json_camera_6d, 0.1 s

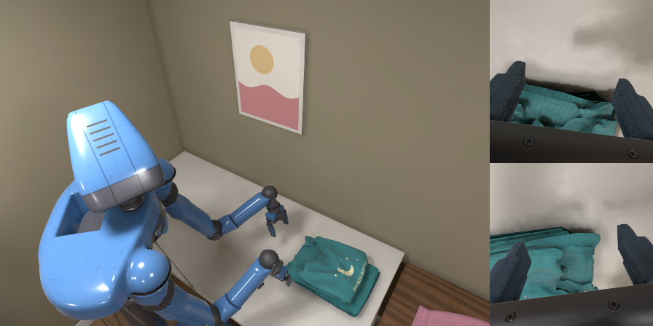R 146 494 1455, 24 57 79, -83 -31 47, 94. L 176 331 1709, 26 84 48, 66 -52 54, 94. Base. Camera 2286, -8 -77 -64
{"right": {"position": [0.146, 0.494, 1.455], "rotation": [-0.510, 0.764, -0.396, -0.827, -0.308, 0.470], "gripper": 0.094}, "left": {"position": [0.176, 0.331, 1.709], "rotation": [-0.703, -0.179, 0.688, 0.663, -0.517, 0.542], "gripper": 0.094}, "base": [0.000, 0.000, 0.000]}

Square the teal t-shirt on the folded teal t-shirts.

{"right": {"position": [0.149, 0.492, 1.459], "rotation": [-0.504, 0.766, -0.400, -0.825, -0.289, 0.486], "gripper": 0.054}, "left": {"position": [0.180, 0.331, 1.709], "rotation": [-0.726, -0.141, 0.674, 0.630, -0.529, 0.568], "gripper": 0.054}, "base": [0.000, 0.000, 0.000]}
